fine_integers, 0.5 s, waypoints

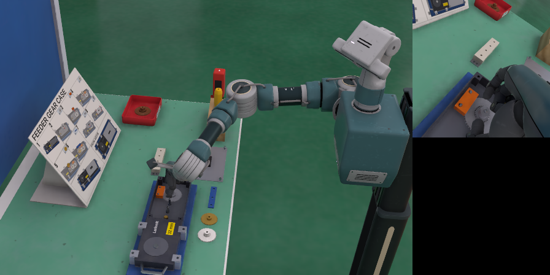R 615 43 69, 24 3 -97, 19 -98 2, 19, tips 17 23 106, 17 71 107, 6 43 74, -10 40 65, -21 39 59. Base. Camera 400 1291 1236, 6 -79 -60, -99 -10 3
61501,4273,6872,-31018,-3074,-3767,1860,1660,2333,10608,1689,7055,10701,618,4333,7376,-1003,4015,6541,-2139,3923,5910,0,0,0

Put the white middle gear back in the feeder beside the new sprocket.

57718,7395,6928,-30042,-8734,-2836,1308,1716,2682,10682,1748,6645,10771,603,4422,7444,-998,4010,6541,-2143,3904,5900,19,8,-1
